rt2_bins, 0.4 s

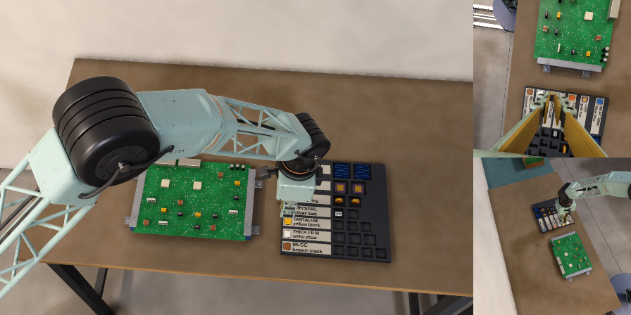R 494 -719 953, -1 2 -100, 100 -1 -1, 11. Base. Camera -82 -637 2223, 49 4 -87, 7 -100 -1

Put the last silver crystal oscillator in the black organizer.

0 139 55 126 128 128 128 255 128 128 128
